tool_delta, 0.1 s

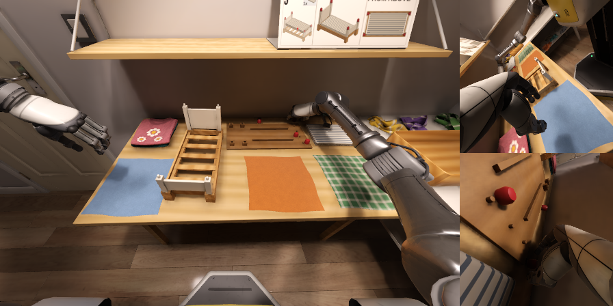R 364 476 739, 14 77 62, -97 0 23, 26, tips 14 22 134, 17 80 135, 7 47 80, -11 44 72. L -393 294 310, 0 99 14, -100 0 -1, 49, tips 13 -18 134, 25 -84 135, 6 -83 135, -11 -84 131. Base. Head 0 45. Camera 1276, 0 71 70, 100 0 0

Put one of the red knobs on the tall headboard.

R500500503500500500500t500500500i500500500m500500500r501500500 L500500500500500500499t500500500i500500500m500500500r500500500 B500500500
